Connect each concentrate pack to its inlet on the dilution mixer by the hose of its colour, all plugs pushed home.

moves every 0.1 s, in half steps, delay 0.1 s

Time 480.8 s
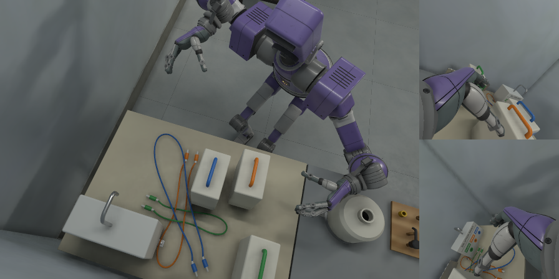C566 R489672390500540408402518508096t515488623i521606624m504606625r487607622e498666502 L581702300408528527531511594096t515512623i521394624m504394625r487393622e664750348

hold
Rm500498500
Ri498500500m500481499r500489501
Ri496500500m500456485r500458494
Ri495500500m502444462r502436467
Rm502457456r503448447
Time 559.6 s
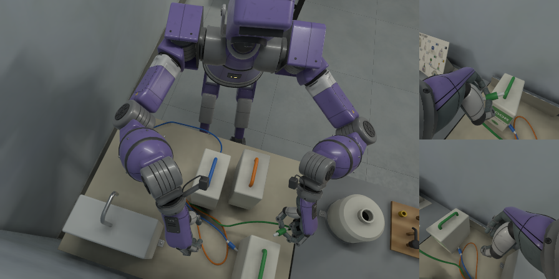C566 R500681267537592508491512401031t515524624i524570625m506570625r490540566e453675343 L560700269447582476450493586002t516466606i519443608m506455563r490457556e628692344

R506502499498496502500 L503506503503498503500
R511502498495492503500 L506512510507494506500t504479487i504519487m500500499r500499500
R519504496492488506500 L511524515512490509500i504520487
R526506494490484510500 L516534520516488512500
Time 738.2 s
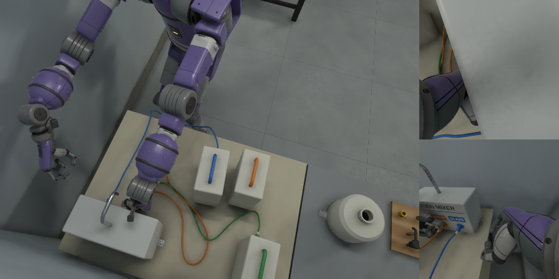C566 R390732323556582486463510408012t518528606i518566607m507543574r490540566e390694424 L438753295424564500436424501001t514464606i518441608m506455563r490457556e485682363

L502500502t500501500i500499500e520552513
L499500504t500502500i500499500e507518504
L500500502502500500500t500502499i500498499e500502500
L500500502t501506501i500495499m500500502r500501501e500504500
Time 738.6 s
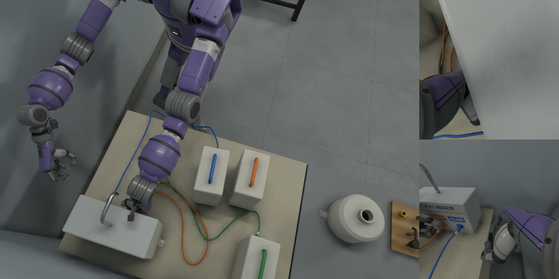C566 R390732322556582487463510408012t518528606i518566607m507543574r490540566e390694424 L438753295423564500436423501005t513467606i518438609m506455563r490457556e487689364

L501500504498504502500t502507500i499494499m500501506r500501505e509524506
L504498509493508503500t503505501i499496500r500503507e523546516
L509500516489514504500t503501500i500499500m500500506r500502507e534564522
L510500521487518503500i500501500m500500506r500501505
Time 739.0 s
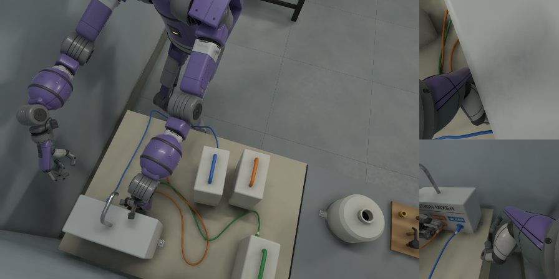C566 R390732322556582487463510408012t518528606i518566607m507543574r490540566e390693424 L438752297423563502437423508013t516473606i517433608m506456569r490459562e491697367

L508500518489514504500r500500503
L505498513491510504500r500500502
L503500507495506503500
Lm500500501
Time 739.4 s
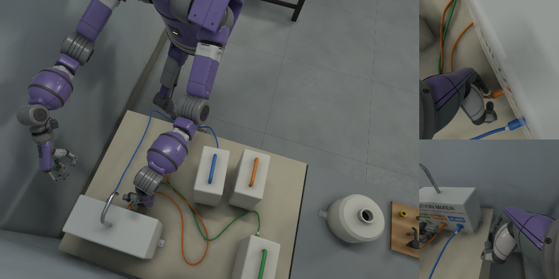C566 R390732323556582487463510408012t518528606i518566607m507543574r490540566e390693424 L440752300422562504440422518012t517472606i517434608m506457573r490460566e496705371

hold
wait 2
R501500504 L501498504 B502501500
R500500508 L500500510 B504502500
R501502515 L501502515 B507503500
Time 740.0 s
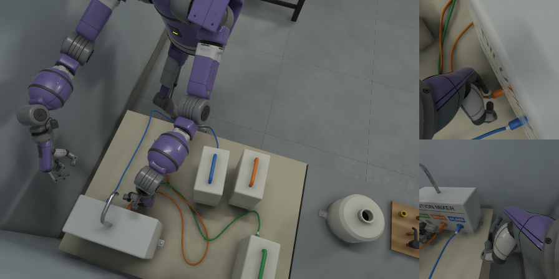C566 R390732323556582486463510408012t518528606i518566607m507543574r490540566e390695424 L440752300421562504440422518012t517472606i517434608m506457574r490460566e496706371

R502502519 L502502519 B509504500
R502500525 L503500523 B511505500
R502500527 L502500527 B513506500
R504500528500500500500 L502500529 B513507500
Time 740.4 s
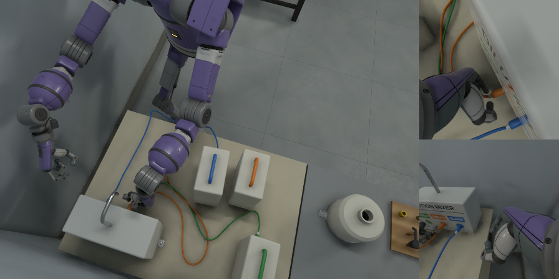C566 R390732323556582486463510408012t518528606i518566607m507543574r490540566e387700425 L440752300421562504440422518012t517472606i517434608m506457574r490460566e498710369

R502500527 L502502527 B513507501
R503500530 L504502528 B513506501
R502500525 L502500525 B512505500
R499502520 L501500521 B510504500
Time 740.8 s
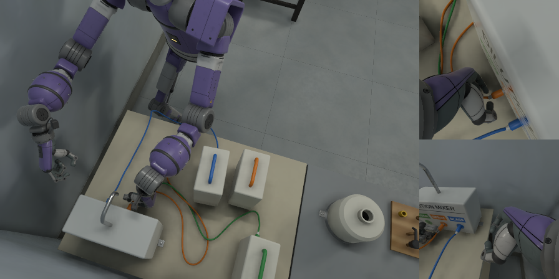C566 R391732322556582486463510408012t518528606i518566607m507543574r490540566e384704425 L440752300421562504440422518012t517472606i517434608m506457574r490460566e500715367

R500500516 L500500516 B507503500
R502498511 L502498511 B504502500
hold
hold
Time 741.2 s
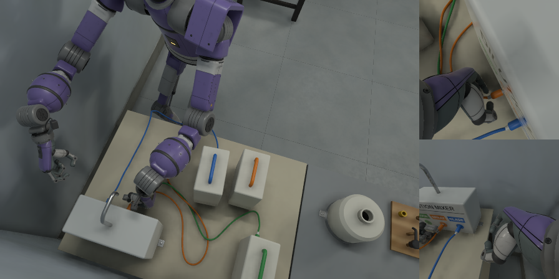C566 R390733322556582486463510408012t518528606i518566607m507543574r490540566e383705424 L440752300421562504440422518012t517472606i517434608m506457574r490460566e501717366

hold
hold
hold
L500502498t500495500i500505500
L501504496
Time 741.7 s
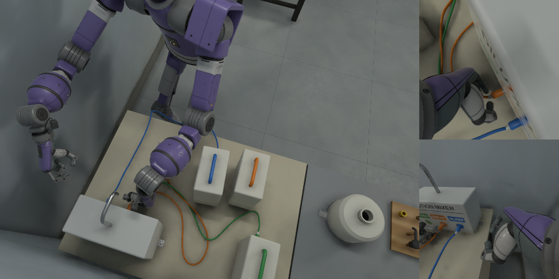C566 R390732322556582486463510408012t518528606i518566607m507543574r490540566e383705425 L440752300421562504440422518011t517471606i517435608m506457574r490460566e501717366

Li500505500
Li501505500
Li500505500
Lt500499500i500505500
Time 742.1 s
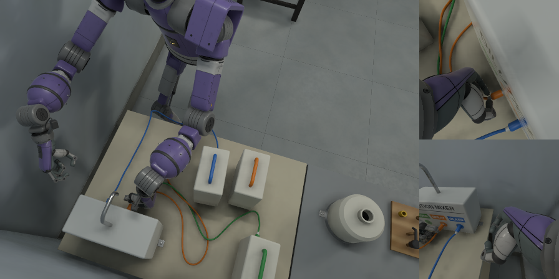C566 R390732322556582486463510408012t518528606i518566607m507543574r490540566e383705424 L440752299421562504440422518003t517467606i518441608m506457574r490460566e501716366

Lt500497500i500505500
Li501505500
Lt500496500i500500499
Li500499499
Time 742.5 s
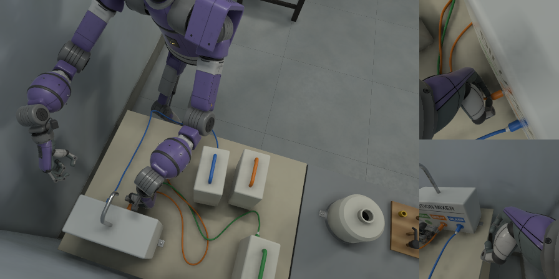C566 R390732322556582486463510408012t518528606i518566607m507543574r490540566e383705424 L440753299421562504440422518000t517464606i519445609m507457574r490460566e501716366

L498498500t501497498i501505497
L498496502m500500498r500500499
L498496500r500500498
L498498498502500500500i501506497m500500497
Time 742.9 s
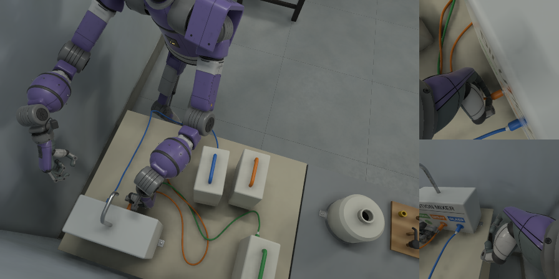C566 R390732322556582486463510408012t518528606i518566607m507543574r490540566e383705424 L440752300421562504440422518000t518464606i519446608m507457573r490460565e501716366

L499498496t500496498i501506497r500500498
L497498495502502500500i501507497m500500498
L496498489502502498500t501494497r500500498
L495498485504502499500i501508496
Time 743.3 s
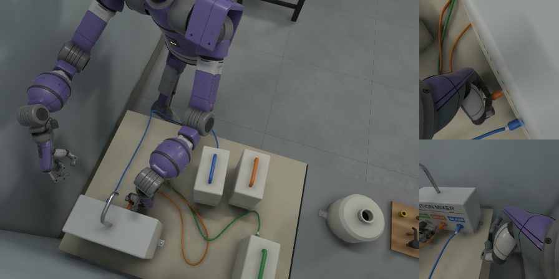C566 R390732322556582486463510408012t518528606i518566607m507543574r490540566e383705424 L440752299422562506440422517000t517464606i519446608m507456571r490460563e500715365

L493496478t502493496i502509495m500500499
L492496473t502492496i502510494
Lt502491496
L494496480i501511493m500500499r500499499
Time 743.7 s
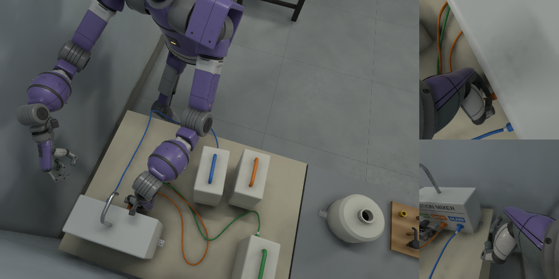C566 R391732323556582486463510408012t518528606i518566607m507543574r490540566e383705425 L439752298422562508439422516000t518464605i520446609m507456570r490460562e498713363

hold
L495496478498500502500t501490495i501513492
L493494476
Lt501488494m500500499r500500499
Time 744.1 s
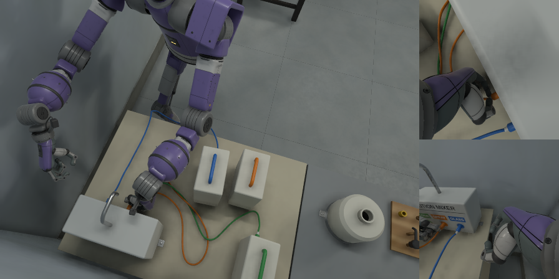C566 R390732323556582486463510408012t518528606i518566607m507543574r490540566e383705425 L439752298422562508439422515000t516464606i519446609m507456569r490459561e498713363

L494496482i503513492
R498504498498498502500 L497498493t503493496i502507494m500500501r500500501
R498504498494494501500 L502500502500498500500t502501499i500496498m500501503r500501504
R500502498485490501500 L505498505t501508501i499489499m500501504r500501505
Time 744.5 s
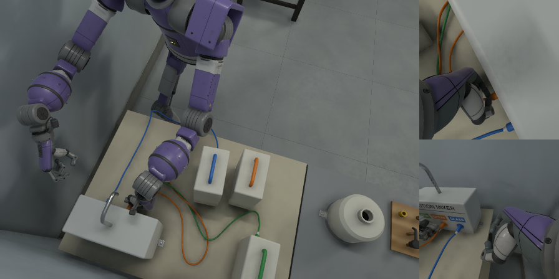C566 R390732322556582486464508407012t518528606i518566607m507543574r490540566e383706425 L439752298422562507440422516000t517464605i519446608m507457570r490459562e499714364

R502500500479488503500 L507494506502500500500t501509502i498487500m499500505r500501504
R504500501474484504500 L509484506t500508502
R504502501472480504500 L508474508t500503500i499497500m500499502
R502502498470478505500 L507466514498500500500
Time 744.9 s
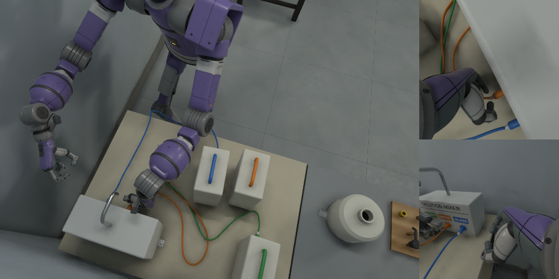C566 R391732322556580478476491404012t518528606i518566607m507543574r490540566e383709428 L441749300422562507440422515012t518472607i517433608m506457574r490460566e500714364

R502504500468478505500 L503460521494502499500
R504500501466478505500 L496456534488502497500
R504502501468480505500 L487456546481502496500
R504502499468480505500 L479464557473502494500
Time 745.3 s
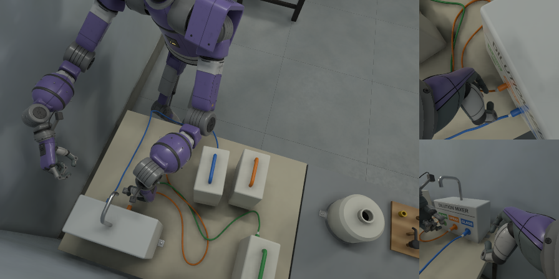C566 R392733322557576469491468406012t518528606i518566607m507543574r490540566e385712430 L441740306423564502438425522012t518472606i517434608m507457574r490460566e502718368

R502502500468480505500 L478472561467504492500
R502502500472482506500 L480478559465508492500
R502502500476484505500 L488482553465510490500
R502502498483488504500 L499490539470516489500e535514516
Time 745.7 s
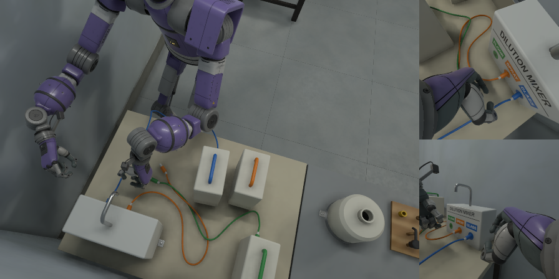C566 R392733322559571461504450414012t518528606i518566607m507543574r490540566e388713428 L437735317427567490435436542012t518472606i517434608m507457574r490460566e505724375

R500500498487492501500 L510496527474522488500e545508508
L521504515476526486500e553502502
R500500500 L527508506478528487500
L532510503479530485500
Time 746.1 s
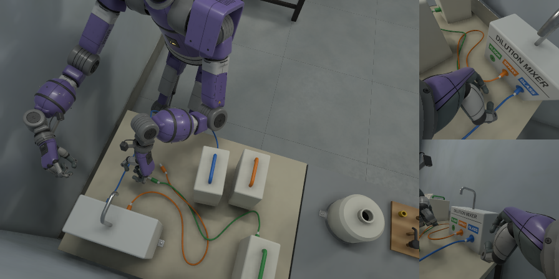C566 R392733321560569459508445417012t518528606i518566607m507543574r490540566e389712427 L441736321432572489439452564012t518472606i517434608m507457574r490460566e516725376

L532508503479530485500
L532510503479530483500
L532510503479530483500
L530510503481530485500
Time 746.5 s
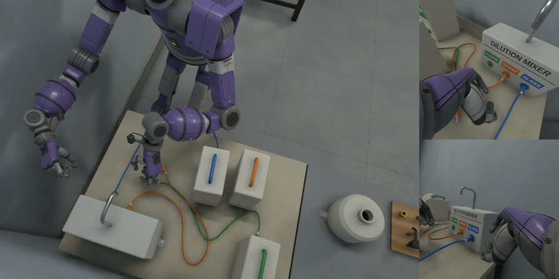C566 R392733321560569460508445417012t518528606i518566607m507543574r490540566e389712427 L448738322439578492451470582012t518472606i517434608m507457574r490460566e528723377

L532510503481530485500
L532508503479528485500
L532510503479530483500
L530510505479530483500e562470500
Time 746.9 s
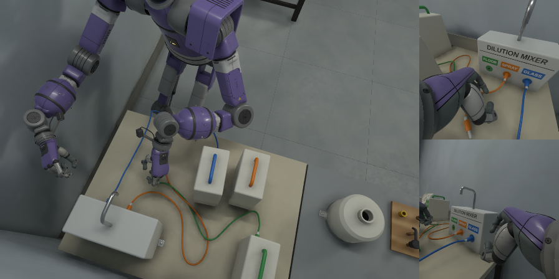C566 R392733321560569460508445417012t518528606i518566607m507543574r490540566e389712427 L455740323446584492468488594012t518472606i517434608m507457574r490460566e540719377

L530510505481528485500
L532510503481528485500
L532512503481530485500
L524516503482526488500
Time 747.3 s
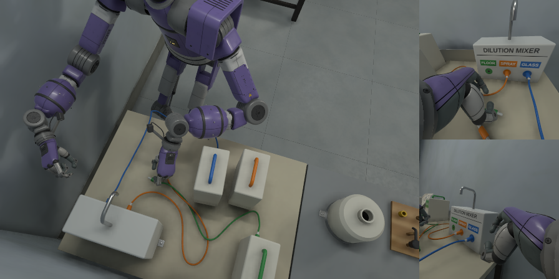C566 R392733321560569460508445417012t518528606i518566607m507543574r490540566e389712427 L462743323454588490488504599012t518472606i517434608m507457574r490460566e552712378

L518524502484522488500
L512530501490516491500
L506530499493510494500
L500528500
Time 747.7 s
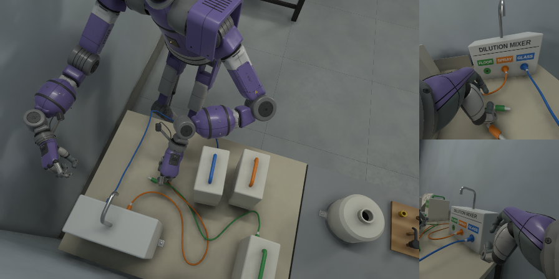C566 R392733321560569460508445417012t518528606i518566607m507543574r490540566e389712427 L465748324459590488501513599012t518472606i517434608m507457574r490460566e556710380

L496520499
hold
L498504500
hold
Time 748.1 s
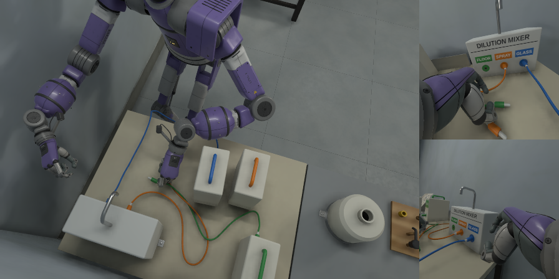C566 R392733321560569460508445417012t518528606i518566607m507543574r490540566e389712427 L464751324459590488501514599012t518472606i517434608m507457574r490460566e555711380

L500500500
L500500500
L495508497
L489518495500502500500
L481530492
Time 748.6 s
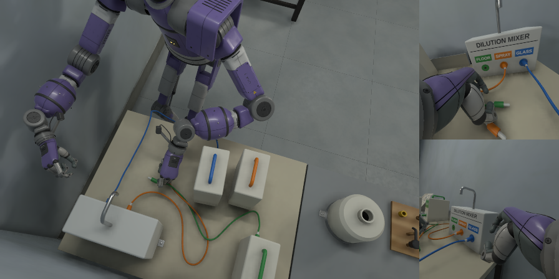C566 R392733321560569460508445417012t518528606i518566607m507543574r490540566e389712427 L463753323459590488501514599012t518472606i517434608m507457574r490460566e554713381

L478540491498502500500
L478544491e473520500
L483538494
L490528498
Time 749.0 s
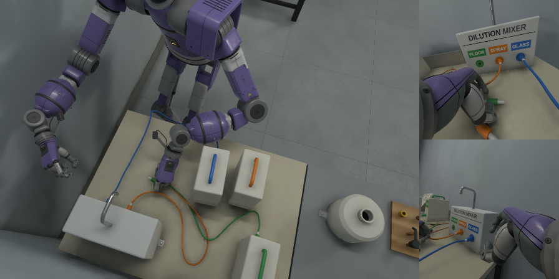C566 R392733321560569460507445417012t518528606i518566607m507543574r490540566e389712427 L458761321459590488502514599012t518472606i517434608m507457574r490460566e549717381

L496516499
L500508502
hold
hold
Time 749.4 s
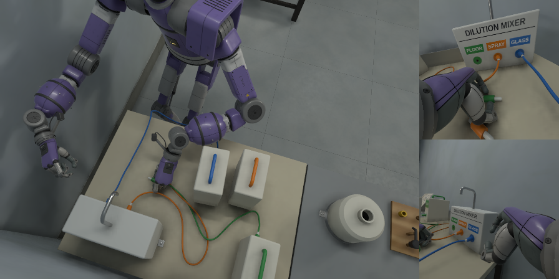C566 R392733321560569460508445417012t518528606i518566607m507543574r490540566e389712427 L458763321459590488502514599012t518472606i517434608m507457574r490460566e548718382

hold
Lt500495500i501505500
hold
Li501505500
Li500505500
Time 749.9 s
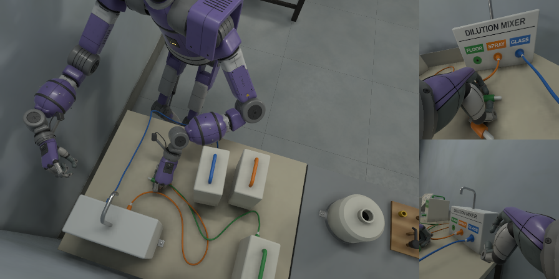C566 R392733321560569460508445417012t518528606i518566607m507543574r490540566e389712427 L458763321459590488502514599006t518469606i518438608m507457574r490460566e548718382

Lt500500499i500503499
Lt501492496i502510495m500500497r500500498
Lt502484491i504516490r500500497
Lt502482491i503517490m500500497
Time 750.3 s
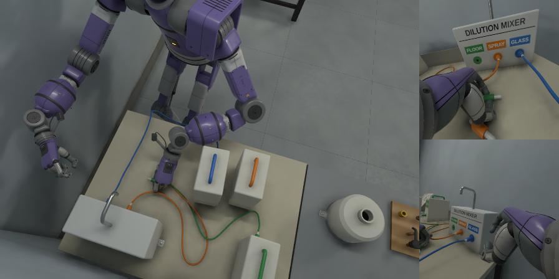C566 R392733321560569460508445417012t518528606i518566607m507543574r490540566e389712427 L458763321459590488502514599004t518468606i519441607m507456573r490460565e548718382

Lt502482491m500500497r500500497
Lt501487493i503513493m500500497r500500497
L500498500t500492496i501509496m500500497
L500494500t499493496i501508496m500500497r500500497
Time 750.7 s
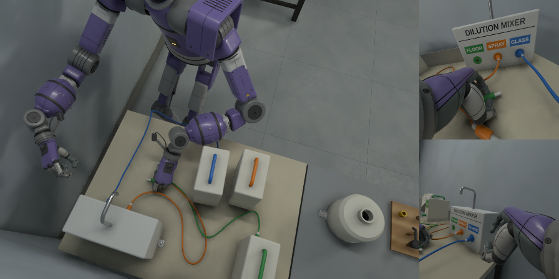C566 R392733321560569460508445417012t518528606i518566607m507543574r490540566e389712427 L458763321459590488502514599002t519466606i518442607m507456569r490460561e548718382

L500488498501502504500m500500497
L501480496502502511500m500500497r500499497
L503476497501502515500
L505472497500502518500m500499497r500499498
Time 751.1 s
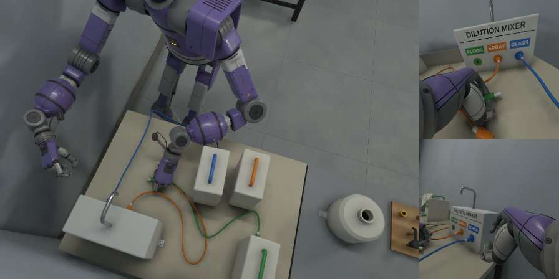C566 R392733321560569460508445417012t518528606i518566607m507543574r490540566e389712427 L458760321454588489503514599002t518466606i518441608m507456565r490459558e551716381

L504478499500502516500
L502482498501502515500
L500490500502502511500r500498499
hold
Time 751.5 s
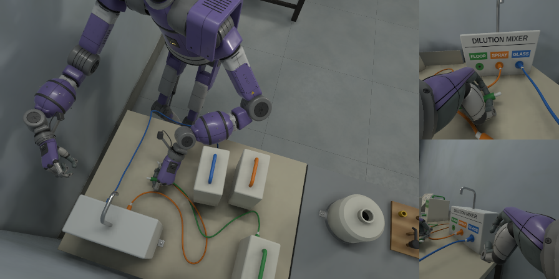C566 R392733321560569460508445417012t518528606i518566607m507543574r490540566e389712427 L458756321445583490503514599003t518466606i518441608m507455563r490459556e554714382

hold
hold
L500496498500496500500t500492496i502509495
L501492496498490502500
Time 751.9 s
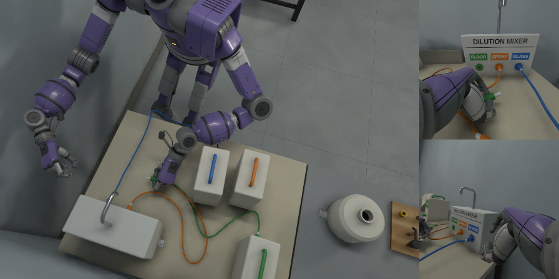C566 R392733321560569460508445417012t518528606i518566607m507543574r490540566e389712427 L458755321444582490502513599003t518466606i518441608m507455563r490457556e554714383

L501488494497482505500
L504486493498474508500
L505486489498468510500
L505484487495464511500e464536531
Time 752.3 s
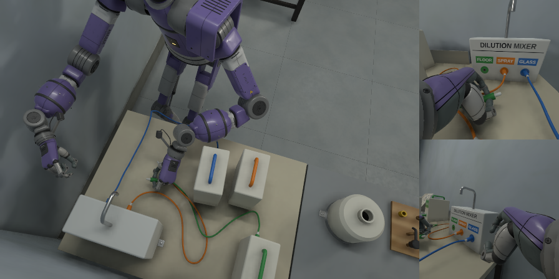C566 R392733321560569460508445417012t518528606i518566607m507543574r490540566e389712427 L459752318442579479485515598003t518467606i519441608m507455563r490457556e550720388

L505486487495462511500t501490495i502510494e458538531
L503486486495460511500i502511493e452538530
L503488486495460511500t501487493i502513492
L503486486497462512500t501485492i502515491
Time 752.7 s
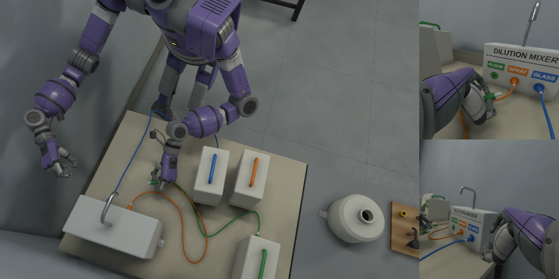C566 R392733321560569460508445417012t518528606i518566607m507543574r490540566e389712427 L460749315445573461457515589003t519466606i519442608m507455563r490457556e541727394

L503490486502464511500
L502494484508468508500t501484491i503516490
L502498482517470508500
L502500482522472509500
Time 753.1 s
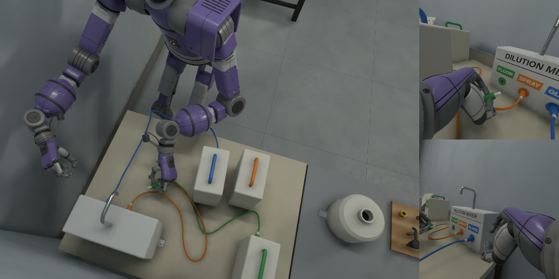C566 R392733321560569460508445417012t518528606i518566607m507543574r490540566e389712427 L461747311450572452436507577003t519466606i518442608m507455563r490457556e529732396

L500502484528474511500
L500504484531476509500t500488494i502512493m500499499
L502504484531478509500t500491495i502510494e451494470
L502506482531476509500t500492496i502509495e454492467
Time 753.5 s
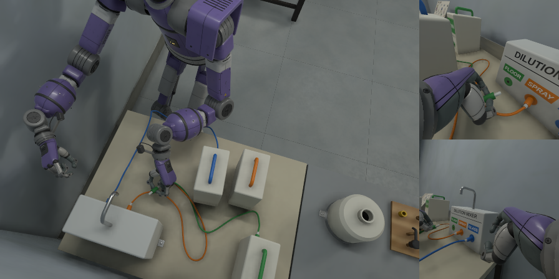C566 R392733321560569460508445417012t518528606i518566607m507543574r490540566e389712427 L461748308453578459424487563003t519466606i518442608m507455562r490457556e518732391

L502508482531476509500t500491495i502510494
L502508482533476510500
L502508482530478511500t500490495i502511493m500500501e459482464
L501510480531478509500t501489494i503512493e476476453
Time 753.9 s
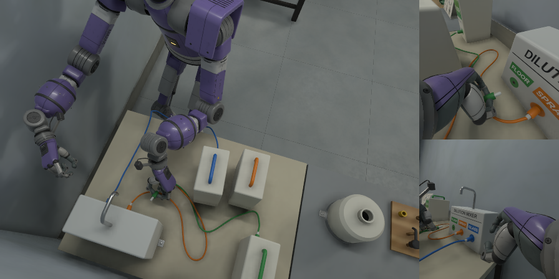C566 R392733321560569460508445417012t518528606i518566607m507543574r490540566e389712427 L461750305453583469416468545003t519466606i518442608m507454562r490457556e509730385

L501510476529480507500e477472450
L498508473526484504500t501486493i503514491e470470454
L494506472522490501500i498514491e471470456
L494506474519494498500e481470459
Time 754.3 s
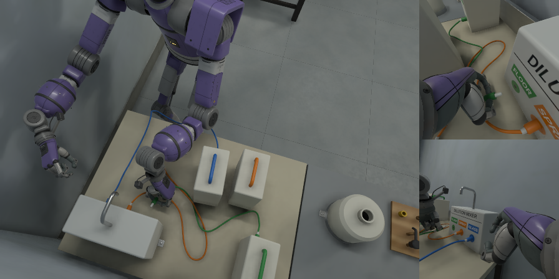C566 R392733321560569460508445417012t518528606i518566607m507543574r490540566e389712427 L461752300453586480413459527003t518466606i518442608m507454563r490457556e503724375

L497504479513498497500t502487493i503513492e492474465
L497498485t501492496i502509495m500500499e498480475
L498498491502500498500
hold
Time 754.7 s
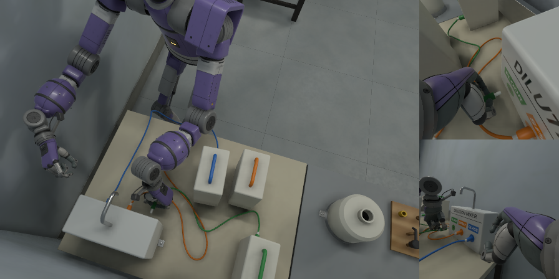C566 R392733321560569460508445417012t518528606i518566607m507543574r490540566e389712427 L460753297454588485412458524003t518466606i519442608m507454562r490457556e502719369

L500500500
hold
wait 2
L497500495
L496500489
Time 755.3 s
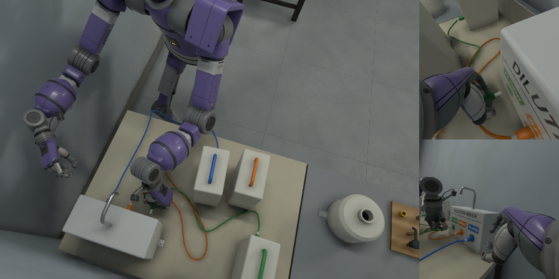C566 R392733321560569460508445417012t518528606i518566607m507543574r490540566e389712427 L460753296455588485412459524003t518466606i519442608m507454562r490457556e502719369

L494500482500502500500
L494500480
L494500480
L495500485
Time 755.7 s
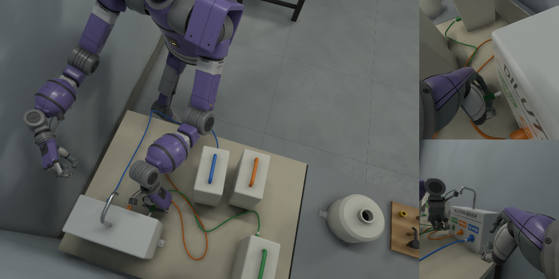C566 R392733321560569460508445417012t518528606i518566607m507543574r490540566e389712427 L459753293454588486412459525003t518466606i519442608m507454562r490457556e500717367

L494500488
L495500493
L497498493t502490495i501512493m500500501
Lt503488494i502514491
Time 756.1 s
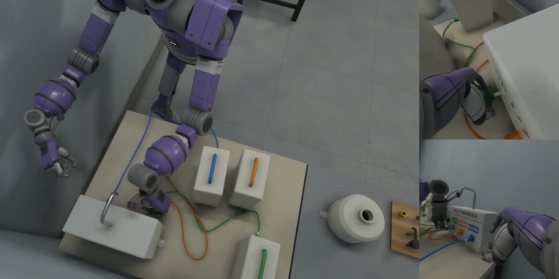C566 R392733321560569460508445417012t518528606i518566607m507543574r490540566e389712427 L459753291455588486412459524003t517466606i519441608m507454562r490457556e499716366

Lt503486492i503515490
Lt504484491i504517488
Lt504481489i504519486
L500498498
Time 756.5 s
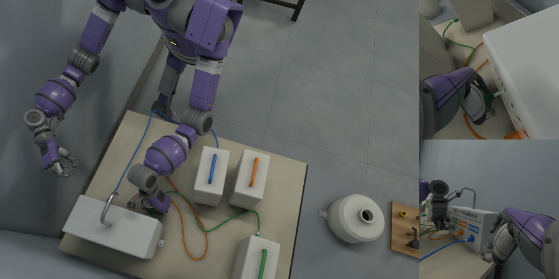C566 R392733321560569460508445417012t518528606i518566607m507543574r490540566e389712427 L458753291454588486412459525003t518466606i519441608m507454563r490457556e499716366

L502500502
L503500507502500500500
L503500513
L505500513504502499500
